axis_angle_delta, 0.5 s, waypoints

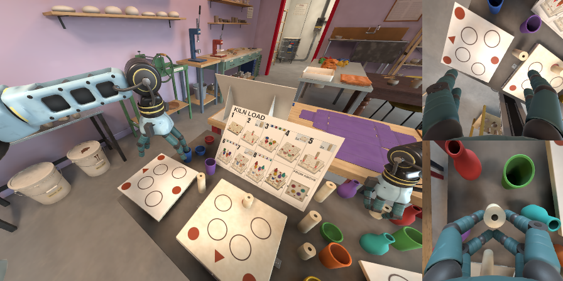R 411 -516 84, -8 -19 -98, -92 38 0, 26, tips 19 -18 131, 19 24 131, -19 6 127, -19 -6 127. L 448 184 245, 0 0 -100, 0 -100 0, 112, tips 19 66 131, 19 -66 131, -19 -66 131, -19 66 131. Base. Camera 139 6 551, 77 7 -63, 9 -100 0

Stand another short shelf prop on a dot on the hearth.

right position: -3.7 7.7 7.5; rotation: -0.01 0.02 -1.00 6.6; gripper: 1.1; thumb: 0.0 1.4 -0.6; index: 0.0 -2.4 -0.8; middle: 0.0 -0.7 -0.4; ring: 0.0 0.7 -0.4
left position: 0.0 0.0 0.0; rotation: -0.65 -0.76 -0.02 0.1
base: 0.0 0.0 0.0
